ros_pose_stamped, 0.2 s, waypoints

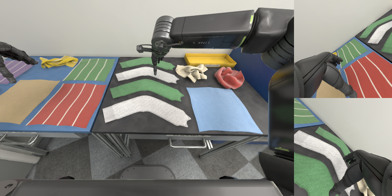R 567 -39 911, 0 0 -100, 100 0 0, 81, tips 13 -10 103, 18 89 104, 3 90 105, -11 90 102, -24 88 86. L 410 412 1001, 3 -9 -99, -100 -6 -3, 81, tips 13 10 103, 18 -89 104, 3 -90 105, -11 -90 102, -24 -88 86. Base. Head 0 50. Camera 129 1 1193, 64 0 -77, 0 -100 0
right_pose: {position: {x: 0.5669, y: -0.0392, z: 0.9109}, orientation: {x: -0.707, y: -0.707, z: 0.001, w: 0.000}}
right_gripper: {position: 0.0806}
right_thumb: {thumb_x: 0.0125, thumb_y: -0.0103, thumb_z: 0.1033}
right_index: {index_x: 0.0177, index_y: 0.0890, index_z: 0.1043}
right_middle: {middle_x: 0.0033, middle_y: 0.0896, middle_z: 0.1053}
right_ring: {ring_x: -0.0105, ring_y: 0.0899, ring_z: 0.1022}
right_little: {little_x: -0.0237, little_y: 0.0878, little_z: 0.0858}
left_pose: {position: {x: 0.4104, y: 0.4120, z: 1.0014}, orientation: {x: 0.728, y: -0.684, z: 0.045, w: 0.023}}
left_gripper: {position: 0.0806}
left_thumb: {thumb_x: 0.0127, thumb_y: 0.0104, thumb_z: 0.1033}
left_index: {index_x: 0.0177, index_y: -0.0891, index_z: 0.1042}
left_middle: {middle_x: 0.0034, middle_y: -0.0896, middle_z: 0.1052}
left_ring: {ring_x: -0.0105, ring_y: -0.0901, ring_z: 0.1021}
left_little: {little_x: -0.0236, little_y: -0.0879, little_z: 0.0857}
base: {forward: 0.0000, left: 0.0000, turn_left: 0.000}
head: {pan: -0.001, tilt: 0.874}

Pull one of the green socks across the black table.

right_pose: {position: {x: 0.5670, y: -0.0393, z: 0.9109}, orientation: {x: -0.707, y: -0.707, z: 0.002, w: 0.000}}
left_pose: {position: {x: 0.4384, y: 0.4119, z: 0.9769}, orientation: {x: 0.752, y: -0.645, z: 0.118, w: 0.067}}
base: {forward: 0.0000, left: 0.0002, turn_left: 0.000}
head: {pan: 0.001, tilt: 0.874}
